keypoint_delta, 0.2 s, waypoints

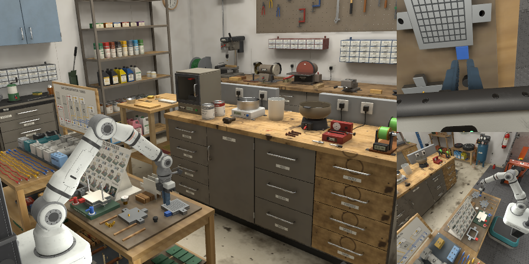R -201 863 1644, 0 100 -1, 64 0 -77, 13. Base. Camera 954, -1 29 96, 100 5 0

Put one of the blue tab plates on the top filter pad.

R500505500484500520516500481 B500500500
